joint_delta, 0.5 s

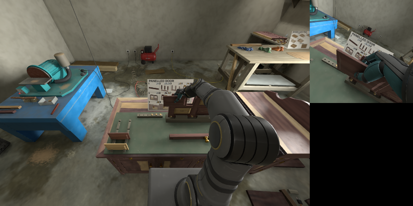R joints 0 7 -8 108 37 37 -22, 517 30 334, -4 37 -93, 100 -4 -6, 11, tips 14 29 104, 19 53 104, 4 52 102. Torso joints 581. Base. Head 0 45. Camera 21 159 806, 71 0 -71, 0 -100 0

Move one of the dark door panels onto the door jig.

R311605539493323330821489t501514495i499493498m500493497 B500500500
